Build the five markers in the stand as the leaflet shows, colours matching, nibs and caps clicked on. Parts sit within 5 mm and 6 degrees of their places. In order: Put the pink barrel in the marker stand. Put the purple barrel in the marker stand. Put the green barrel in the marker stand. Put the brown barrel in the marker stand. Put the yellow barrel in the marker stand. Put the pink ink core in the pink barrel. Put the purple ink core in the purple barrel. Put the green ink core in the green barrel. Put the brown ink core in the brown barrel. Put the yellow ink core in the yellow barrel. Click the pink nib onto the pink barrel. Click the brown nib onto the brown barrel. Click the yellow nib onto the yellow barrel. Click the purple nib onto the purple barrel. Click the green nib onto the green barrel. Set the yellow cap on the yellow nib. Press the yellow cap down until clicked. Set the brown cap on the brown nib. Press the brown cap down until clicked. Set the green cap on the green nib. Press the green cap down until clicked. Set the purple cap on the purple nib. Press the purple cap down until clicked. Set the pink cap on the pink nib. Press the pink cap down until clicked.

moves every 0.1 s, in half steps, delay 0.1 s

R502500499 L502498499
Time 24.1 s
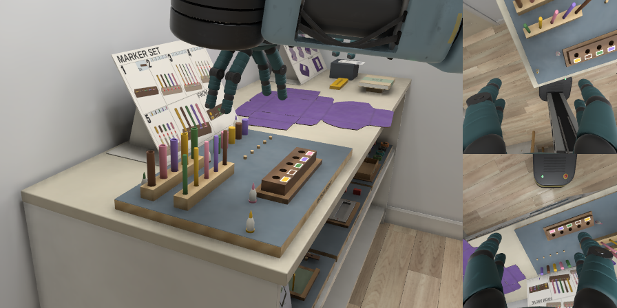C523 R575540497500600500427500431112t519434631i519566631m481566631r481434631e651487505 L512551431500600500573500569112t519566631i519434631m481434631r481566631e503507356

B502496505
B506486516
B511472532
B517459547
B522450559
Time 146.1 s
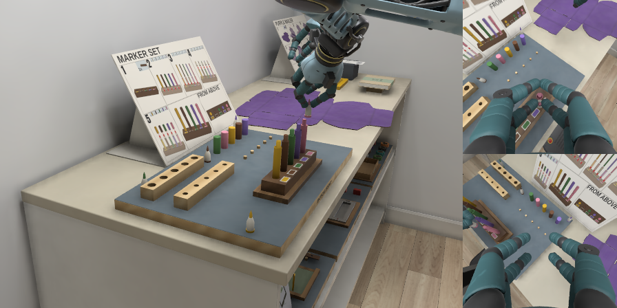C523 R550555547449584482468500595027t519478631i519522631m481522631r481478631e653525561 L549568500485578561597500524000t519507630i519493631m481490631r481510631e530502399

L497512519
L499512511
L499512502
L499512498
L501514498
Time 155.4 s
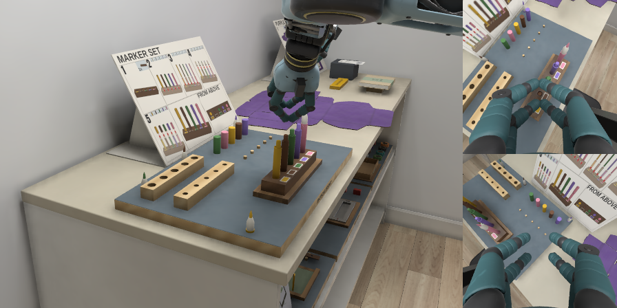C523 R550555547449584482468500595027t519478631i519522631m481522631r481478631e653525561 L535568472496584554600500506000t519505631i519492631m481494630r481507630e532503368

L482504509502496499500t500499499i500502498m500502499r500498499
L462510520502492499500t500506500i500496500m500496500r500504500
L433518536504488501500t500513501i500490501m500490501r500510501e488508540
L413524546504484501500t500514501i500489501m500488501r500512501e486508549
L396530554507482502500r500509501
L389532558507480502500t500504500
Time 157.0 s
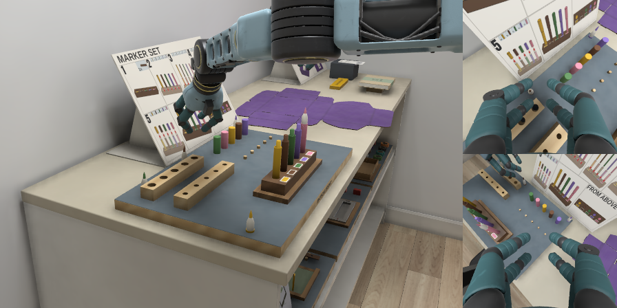C523 R550555547449584482468500595027t519478631i519522631m481522631r481478631e654525561 L482586502478579558593499537020t519518631i519482631m481482631r481518631e532523408

L468538512
L486528504
L496516499
hold
hold
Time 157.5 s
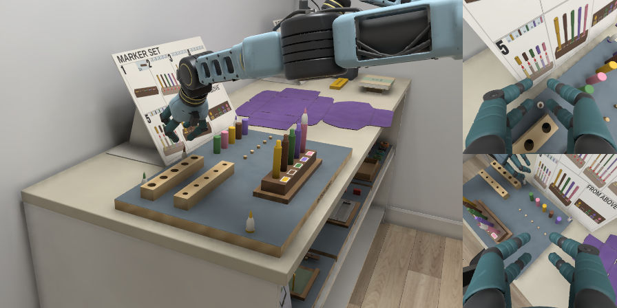C523 R550555547449584482468500595027t519478631i519522631m481522631r481478631e654525561 L476592505475578557592500540020t519518631i519482631m481482631r481518631e536528415

hold
hold
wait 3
L505496495
hold
hold
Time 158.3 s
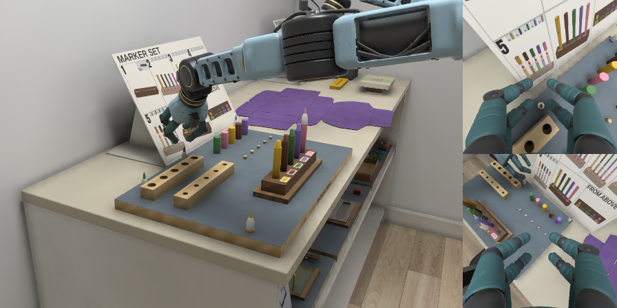C523 R550555547449584482468500595027t519478631i519522631m481522631r481478631e654525561 L476593505475578557592500540020t519518631i519482631m481482631r481518631e536528415

hold
hold
L507498494
L510502491
L512510491
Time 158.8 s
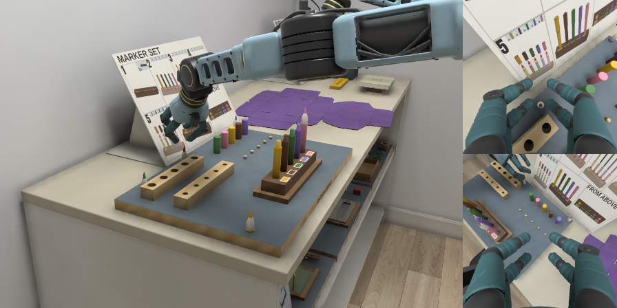C523 R550555547449584482468500595027t519478631i519522631m481522631r481478631e654525561 L476593505475578557592500540020t519518631i519482631m481482631r481518631e535528414

L510520491
L507530494
L505534495
L503530497
L503522497
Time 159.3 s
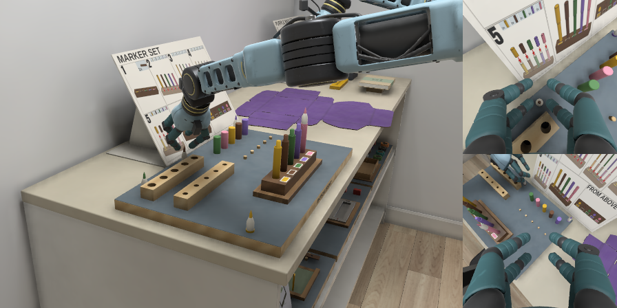C523 R550555547449584482468500595027t519478631i519522631m481522631r481478631e654525561 L477599504475578557592500540020t519518631i519482631m481482631r481518631e536531414

L501514496
hold
hold
hold
L503498497
hold
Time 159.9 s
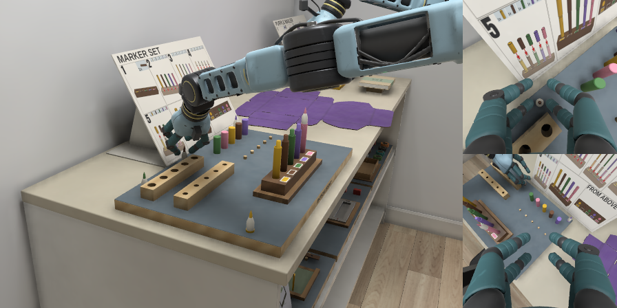C523 R550555547449584482468500595027t519478631i519522631m481522631r481478631e654525561 L477600504475578557592500540020t519518631i519482631m481482631r481518631e537532416

hold
hold
L502498499
hold
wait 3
Lt500494500i500505500m500505500r500495500
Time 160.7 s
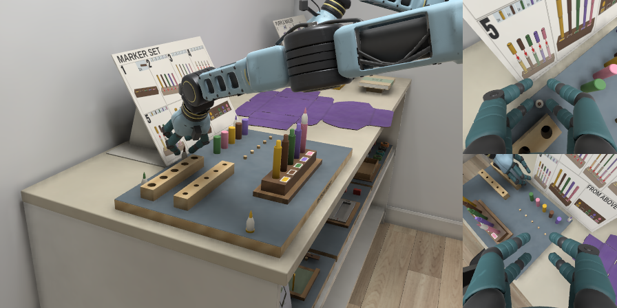C523 R550555547449584482468500595027t519478631i519522631m481522631r481478631e654525561 L477600504475578557592500540020t519518631i519482631m481482631r481518631e538532416

hold
Lt500494500i500505500m500505500r500494500
Lt500494500i500505500m500505500r500494500
Lt500494500i500505500m500505500r500494500
Lt500494500i500505500m500505500r500494500
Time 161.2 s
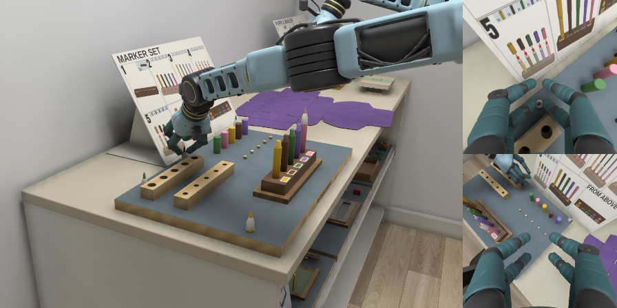C523 R550555547449584482468500595027t519478631i519522631m481522631r481478631e654525561 L477600504475578557592500540004t519509632i519488631m481489631r481511632e538532416

L503494495t500495500i500505500m500501500r500499500
L505474495i500505499m500500499r500500499
L509452494t500498499i500503499m500505498r500495498
L528430482t500494497i500508496m500511496r500488495
L554418469t500497498i500505498m500507498r500492498e457416414
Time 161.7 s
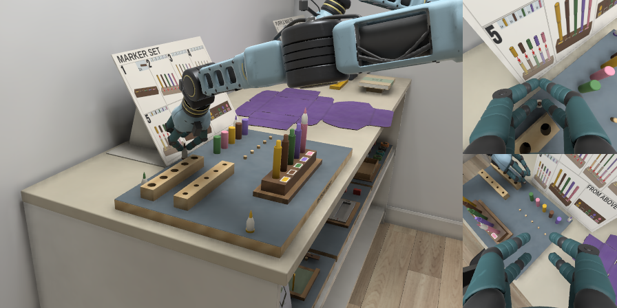C523 R550555547449584482468500595027t519478631i519522631m481522631r481478631e654525561 L478595504474578557592500540000t519505631i519492631m481489631r481509631e535528412

L580418452i500504498r500493498
L600424441
L611430436r500493497
L617434434
L617436434
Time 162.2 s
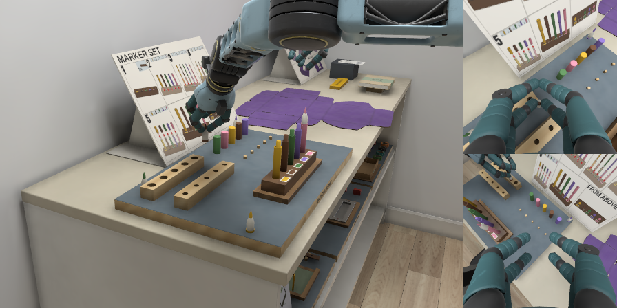C523 R550555547449584482468500595027t519478631i519522631m481522631r481478631e654525561 L497579493474577558591501540000t519505631i519492631m481489632r481509632e528510393

L618436436
L618438436
L618440436
L618442436e515468432
L616444437e518468433
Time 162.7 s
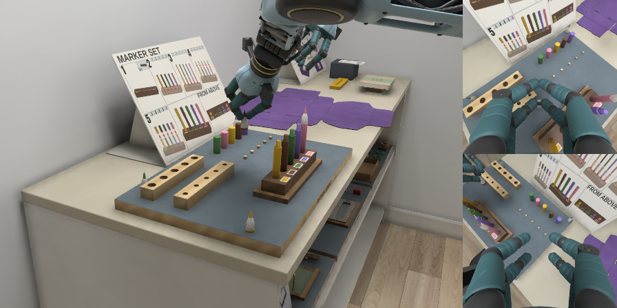C523 R550555547449584482468500595027t519478631i519522631m481522631r481478631e654525561 L516569482474577558591501540000t519505631i519492631m481489632r481509632e530502377

L612452440e518472442
L603464444
L581492456i500503498
L556516469
L531528484
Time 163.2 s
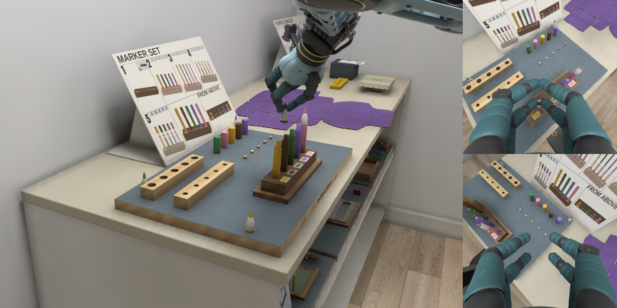C523 R551555547449584482468500595027t519478631i519522631m481522631r481478631e653525561 L534563472474577558592500540000t519505631i519492631m481489632r481509632e532500368

L514528492
L505518497t500498499
L503512497
hold
hold
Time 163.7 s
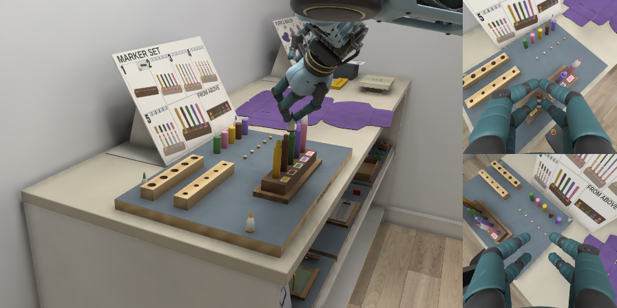C523 R550555547449584482468500595027t519478631i519522631m481522631r481478631e653525561 L536567471475578557592500540000t519505631i519492630m481489632r481509632e532502368

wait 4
L499500498
hold
hold
hold
L497502511
L492504523
L491508527
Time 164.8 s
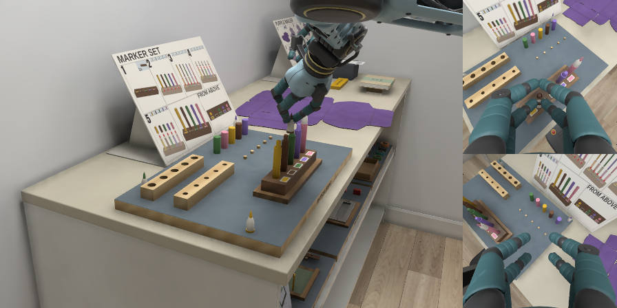C523 R550555547449584482468500595027t519478631i519522631m481522631r481478631e653525561 L535568472475578557592500540000t519505631i519492630m481489632r481509632e531502370

L491510521
L497510511
L499512504
L500512500t500499499
L501514498
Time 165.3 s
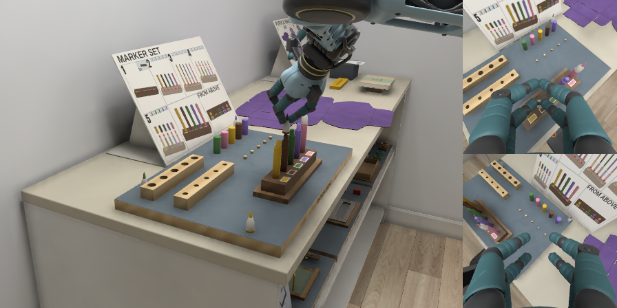C523 R550555547449584482468500595027t519478631i519522631m481522631r481478631e653525561 L534570475475578557592500540000t519505631i519492630m481489632r481509632e530503373

L501510498
Lt500498499
hold
hold
hold
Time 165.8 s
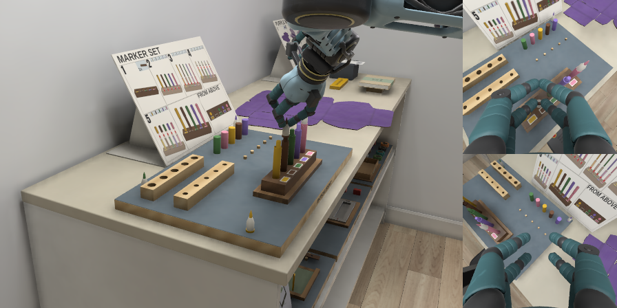C523 R550555547449584482468500595027t519478631i519522631m481522631r481478631e653525561 L534572475475578557592500540000t519505630i519492630m481489632r481509632e530504373

L501506498
L501514498
L501518498
L502518499
L502514499
L502514499
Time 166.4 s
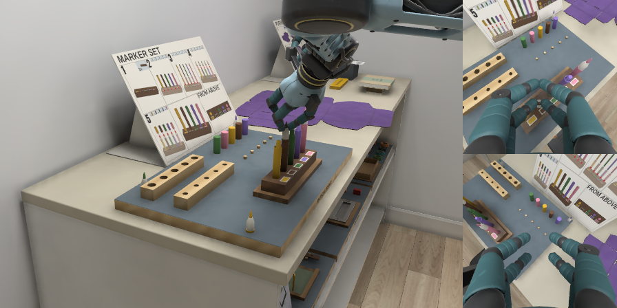C523 R550555547449584482468500595027t519478631i519522631m481522631r481478631e653525561 L534574476475578558592500540000t519505630i519492630m481489632r481509632e530506374

L499516498
L498516499
hold
hold
Lm500507498
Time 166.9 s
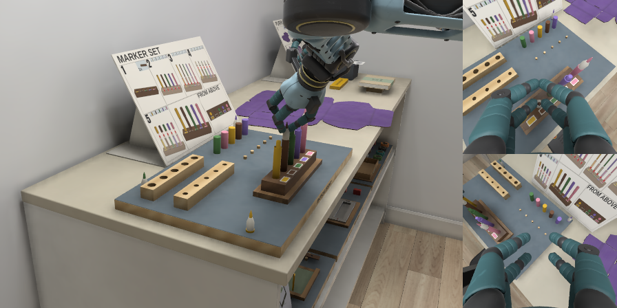C523 R551555547449584482468500595027t519478631i519522631m481522631r481478631e653525561 L534575476475578558592500540000t519505630i519492630m481489631r481509631e530506374

L499512498
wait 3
L498506499
L498496499t500502500i500500499m500503499r500497499e500492500
L498476499t500508501i500494501m500497500r500504500e503480495
L496456491t500513501i500490501m500493500r500508500e507470488
L485456460500502500500m500493500r500509500e517472448
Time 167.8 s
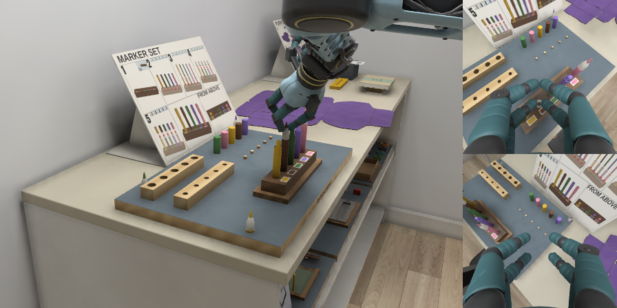C523 R550555547449584482468500595027t519478631i519522631m481522631r481478631e653525561 L533571476475578557592500540012t519514631i519486631m481486631r481514631e530504374

L476470424498504499500t500506500e529480414
L463500392495506497500r500503500
L455522375493506496500m500499500
L451540370493506496500
L451552370491506496500e564544390
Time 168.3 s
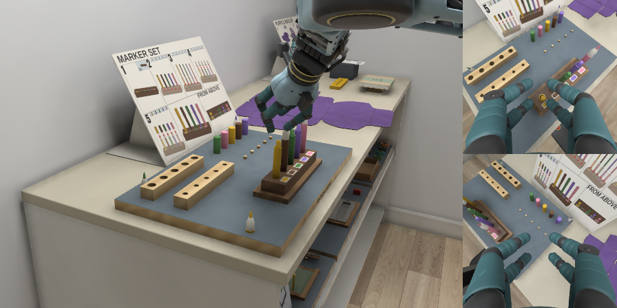C523 R550555547449584482468500595027t519478631i519522631m481522631r481478631e654525561 L526572458478580556593500537020t519518631i519482631m481482631r481518631e537504354

L454560371491506498500e570552397
L454564373491506498500e571552409
L458566381493506498500
L461566392493506498500
L469564415
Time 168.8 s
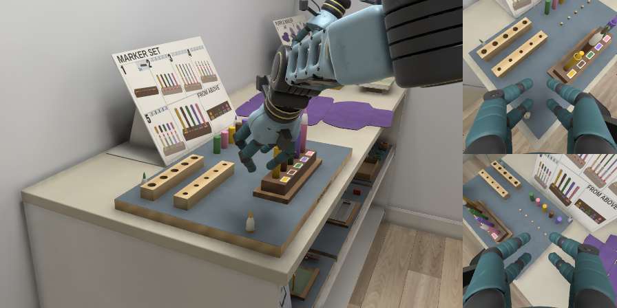C523 R550555547449584482468500595027t519478631i519522631m481522631r481478631e653525561 L517584435482583553594500533020t519518631i519482631m481482631r481518631e550513337

L477560438496502499500
L488546464
L495532481
hold
hold
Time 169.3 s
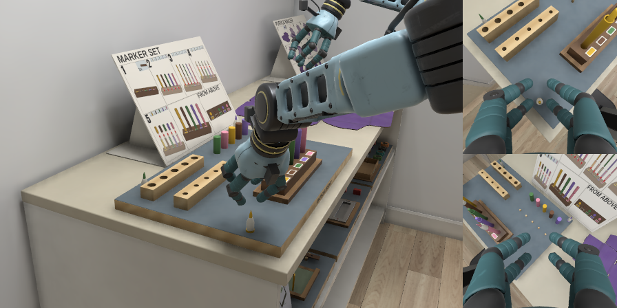C523 R550555547449584482468500595027t519478631i519522631m481522631r481478631e653525561 L514592427483584552595500532020t519518631i519482631m481482631r481518631e553515335

hold
L502500499
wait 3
L502512501
L504524501
L504534501
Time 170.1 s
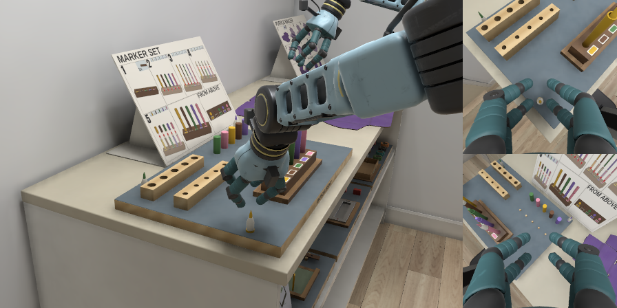C523 R550555547449584482468500595027t519478631i519522631m481522631r481478631e653525561 L514594427483584551595500532020t519518631i519482631m481482631r481518631e552515336

L504538501
L502534499
L502526499
hold
hold
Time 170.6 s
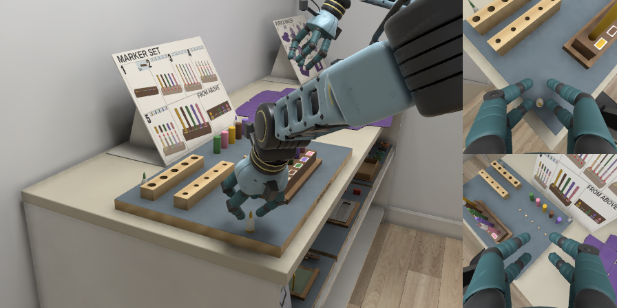C523 R550555547449584482468500595027t519478631i519522631m481522631r481478631e653525561 L514600427483584552595500532020t519518631i519482631m481482631r481518631e550516338

hold
hold
L501500498
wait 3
Lt500495500i500505500m500506500r500494500
hold
Lt500495500i500505500
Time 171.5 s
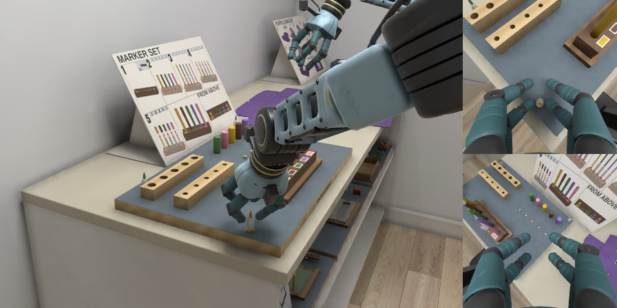C523 R550555547449584482468500595027t519478631i519522631m481522631r481478631e653525561 L514600427483584552595500532014t519515631i519485631m481485631r481515631e550516338

Lt500495500i500505500m500506500r500494500
Lt500495500i500505500m500506500r500494500
Lt500495500i500505500m500506500r500494500
Lt500494500i500505500m500501500r500499500
Li500505500m500500499r500500499
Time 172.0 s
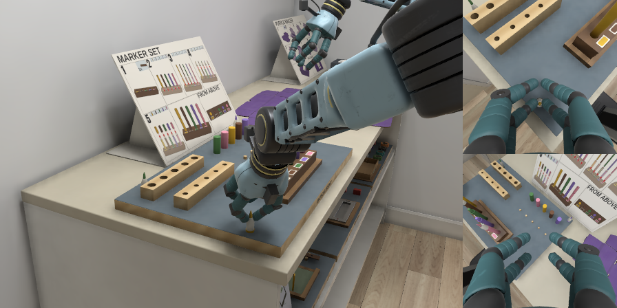C523 R550555547449584482468500595027t519478631i519522631m481522631r481478631e653525561 L514600427483584552595500532000t519507631i519492631m481489632r481511632e550516338

L502496499t500498499i500503499m500506498r500494498
L505476503t500496497i500508496m500513495r500487495
L507450513500498500500t500498498i500504497m500509497r500491497
L517422533500492500500
L527404557500488500500
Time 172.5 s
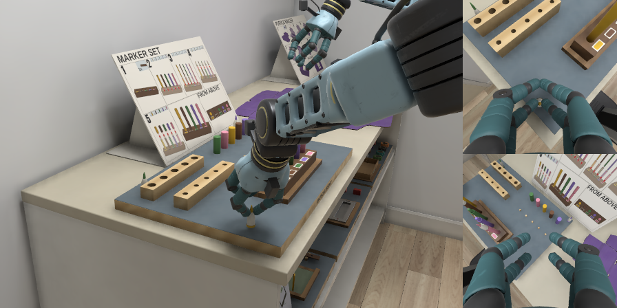C523 R550555547449584482468500595027t519478631i519522631m481522631r481478631e653525561 L515595429482584551594500533000t519506630i519493630m481490632r481510632e551515336

L537396579500482500500
L543394594500480500500
L546396604500478500500
L549402607500476500500
L549410607501476502500
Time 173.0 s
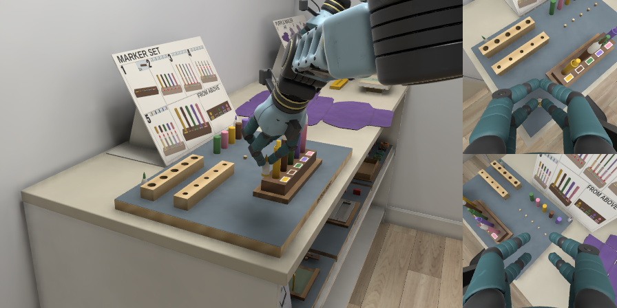C523 R550555547449584482468500595027t519478631i519522631m481522631r481478631e653525561 L522575446476584548589500545000t519506630i519493630m481490632r481510632e543510345

L547424601502478501500
L541448586502482501500
L534476568502488499500e462476582
L521498542e476488558
L512510522
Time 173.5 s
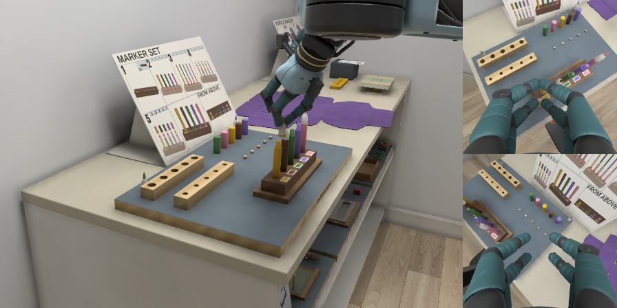C523 R550555547449584482468500595027t519478631i519522631m481522631r481478631e653525561 L530566462470584545584500555000t519506630i519493630m481490632r481510632e533505362

L506512507
hold
L501506498
hold
hold
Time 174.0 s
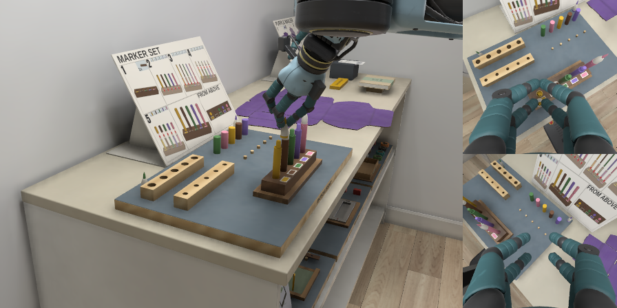C523 R550555547449584482468500595027t519478631i519522631m481522631r481478631e654525561 L530568463470584545584500555000t519506630i519493630m481490632r481510632e533506364

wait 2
L496502507
L490504517
L487508520
L490510515
L494512508
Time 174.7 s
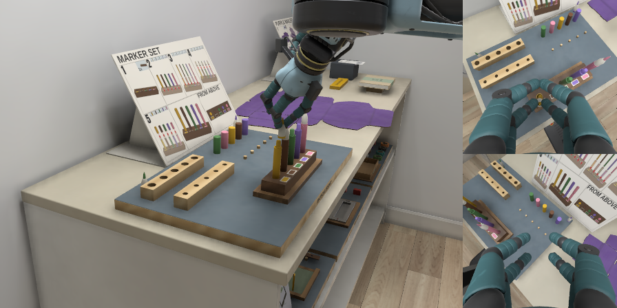C523 R550555547449584482468500595027t519478631i519522631m481522631r481478631e653525561 L529569465470584545584500555000t519506630i519493630m481490632r481510632e532506367

L499512502
L500512500
L501512498
L501510498
hold
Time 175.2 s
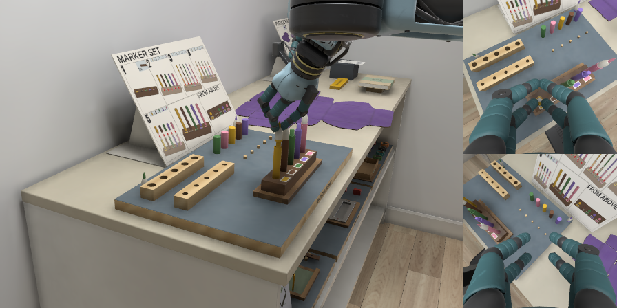C523 R550555547449584482468500595027t519478631i519522631m481522631r481478631e654525561 L528571466470584545584500555000t519506630i519493630m481490632r481510632e531507368

hold
hold
hold
L502506499
L502514499
L500518500
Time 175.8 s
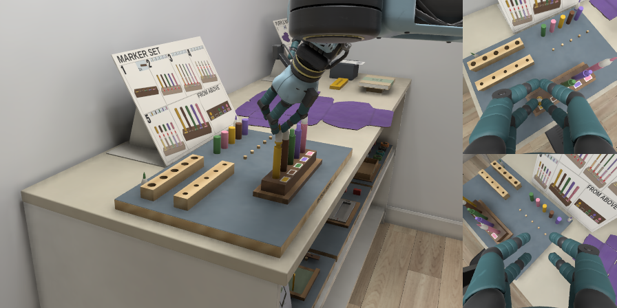C523 R550555547449584482468500595027t519478631i519522631m481522631r481478631e654525561 L528573466470584545584500555000t519506630i519493630m481490632r481510632e531508368

L499518498
L499516498
L501514498
L501516498500498500500
L500516500
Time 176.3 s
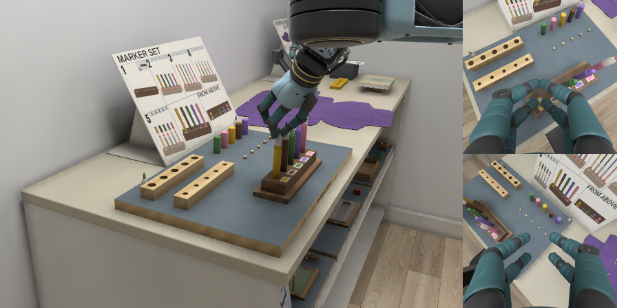C523 R551555547449584482468500595027t519478631i519522631m481522631r481478631e653525561 L528575466470584546584500555000t519506630i519493630m481490632r481510632e531509368

L499516498
L499514498500500500500
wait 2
R483510507500510500500t500504500i500496500m500496500r500504500 L499506498i500503499
R465522515500520500500t500505498i500491497m500491497r500509497 L499496498t500502499i500500499m500504498r500496498
R441538526500530500500t500503500i500497500m500497500r500504500 L498476499t500508500i500494500m500497499r500503499
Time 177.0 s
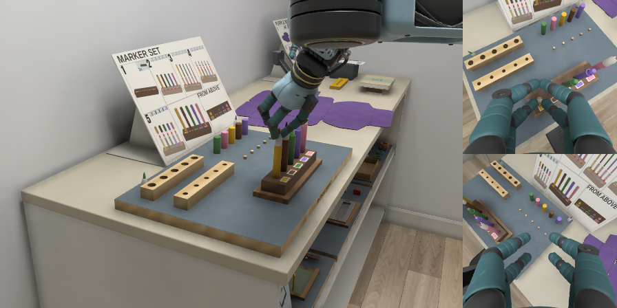C523 R549556548448584484471500596022t519481631i519519631m481519631r481481631e652526561 L528575466470584545583500555000t519506630i519493630m481490631r481510631e531509369

R426548534500538500500t500506498i500490497m500490497r500510497 L494452493t500511501i500490501m500493500r500508500
R419554538502544501500t500498501i500502501m500502501r500498501 L474432474502506499500t500510501i500490501m500492500r500508500
R417558538502548501500t500499501i500502501m500502501r500498501 L453426446500512500500
R415560539502550501500 L428434422500518500500m500497500r500503500
R413562539502550501500 L409444406500522500500e553492401
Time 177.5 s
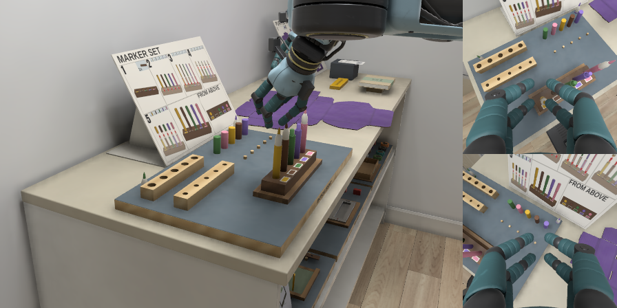C523 R535566555446584496494501600018t519482631i519516631m481516631r481484631e639532559 L524566462471584546585500553019t519518631i519483631m481482631r481518631e535506359

R412564542502550501500 L399454400502524499500e556498407
R412566542502550501500 L397460399502524499500
R414568543502548501500 L402466402502524501500
R419568540502546501500 L410470408501522502500
R429564535502542501500 L423478419501518502500
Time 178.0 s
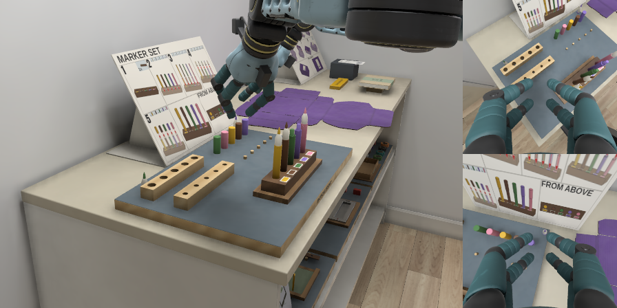C523 R518578564448584513526501597020t519482631i519518631m481518631r481483631e622538551 L505557444479584550592499539020t519518631i519482631m481482631r481518631e544507344

R440560530504536501500e420504449 L438482436500514500500
R454558522504526501500 L460490457
R467554517
R480542511
R491530506
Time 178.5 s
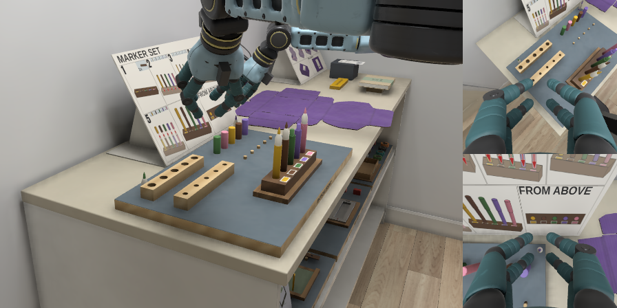C523 R508590569452584523544500590020t519482631i519518631m481518631r481483631e610539543 L494555434483584552595499532020t519518631i519482631m481482631r481518631e546507341

hold
hold
hold
hold
hold
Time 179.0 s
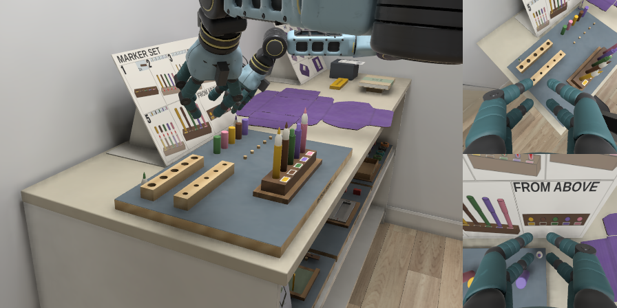C523 R507593570451584524544500590020t519482631i519518631m481518631r481483631e609540542 L494555434483584552595499532020t519518631i519482631m481482631r481518631e546507341

hold
hold
R504498501 L504498501
hold
hold
L502498501
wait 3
R503512497
R501524498
R501534496
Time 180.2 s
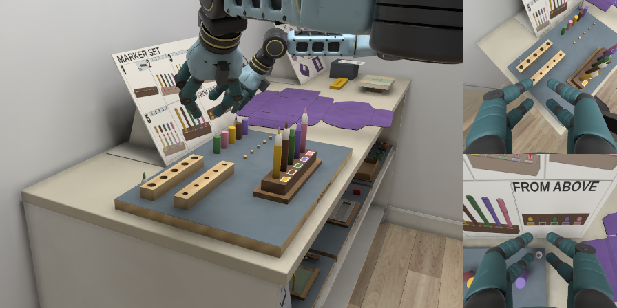C523 R507593570451584524544500590020t519482631i519518631m481518631r481483631e609540542 L494555434483584552595499532020t519518631i519482631m481482631r481518631e546507342

R501536498
R501532498
R504524499
R504514499
hold
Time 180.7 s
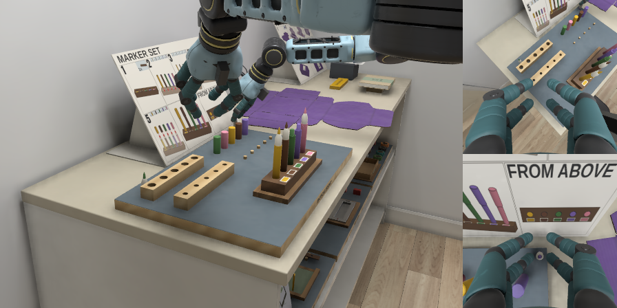C523 R507600570451584524544500590020t519482631i519518631m481518631r481483631e608542540 L494555434483584552595499532020t519518631i519482631m481482631r481518631e546507342

R504502499
hold
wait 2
Rt500505500i500495500m500495500r500505500
hold
Rt500505500i500495500m500495500r500505500
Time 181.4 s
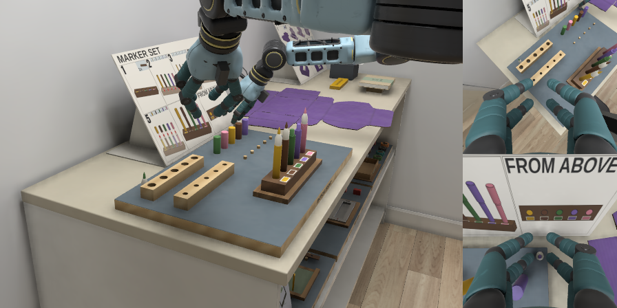C523 R507600569451584524544500590016t519484631i519516631m481516631r481484631e608542540 L494555434483584552595499532020t519518631i519482631m481482631r481518631e546507342

Rt500505500i500495500m500495500r500505500
Rt500505500i500495500m500495500r500505500
Rt500505500i500495500m500495500r500505500
Rt500505500i500495500m500499500r500501500
Rt500505500i500495500
